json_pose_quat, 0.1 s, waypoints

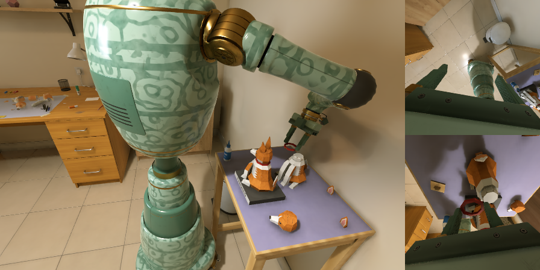R 337 -416 157, -32 18 -93, -48 -88 0, 51. L 455 242 365, 0 0 -100, 0 -100 0, 110. Base. Camera -434 -483 606, 70 48 -53, 58 -81 3
{"right": {"position": [0.337, -0.416, 0.157], "rotation": [0.049, -0.951, 0.244, 0.182], "gripper": 0.051}, "left": {"position": [0.455, 0.242, 0.365], "rotation": [0.000, 1.000, 0.000, -0.001], "gripper": 0.110}, "base": [0.000, 0.000, 0.000]}

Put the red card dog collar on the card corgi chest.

{"right": {"position": [0.318, -0.458, 0.164], "rotation": [0.051, -0.949, 0.251, 0.184], "gripper": 0.050}, "left": {"position": [0.454, 0.242, 0.366]}}
